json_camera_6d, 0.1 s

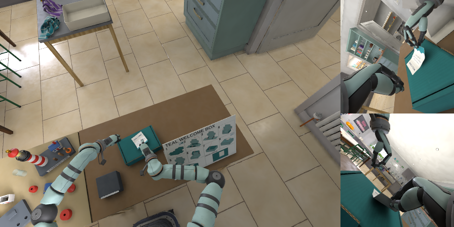R -162 183 1008, -25 -12 96, -39 -89 -22, 0, tips 12 33 104, 18 40 105, 4 43 104. L -307 160 1012, 10 20 97, -67 74 -8, 0, tips 13 -37 104, 18 -45 105, 3 -42 106. Base. Camera 1878, -4 -45 -89
{"right": {"position": [-0.162, 0.183, 1.008], "rotation": [-0.885, 0.430, -0.176, -0.392, -0.894, -0.217], "gripper": 0.000, "thumb": [0.012, 0.033, 0.104], "index": [0.018, 0.040, 0.105], "middle": [0.004, 0.043, 0.104]}, "left": {"position": [-0.307, 0.160, 1.012], "rotation": [0.736, 0.645, -0.208, -0.670, 0.738, -0.081], "gripper": 0.000, "thumb": [0.013, -0.037, 0.104], "index": [0.018, -0.045, 0.105], "middle": [0.003, -0.042, 0.106]}, "base": [0.000, 0.000, 0.000]}

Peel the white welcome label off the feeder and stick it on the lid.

{"right": {"position": [-0.163, 0.178, 1.003], "rotation": [-0.901, 0.402, -0.163, -0.365, -0.906, -0.215], "gripper": 0.000, "thumb": [0.017, 0.047, 0.099], "index": [0.016, 0.031, 0.101], "middle": [0.004, 0.040, 0.102]}, "left": {"position": [-0.307, 0.160, 1.012], "rotation": [0.736, 0.644, -0.208, -0.670, 0.738, -0.081], "gripper": 0.000, "thumb": [0.014, -0.041, 0.103], "index": [0.018, -0.043, 0.104], "middle": [0.004, -0.040, 0.105]}, "base": [0.000, 0.000, 0.000]}
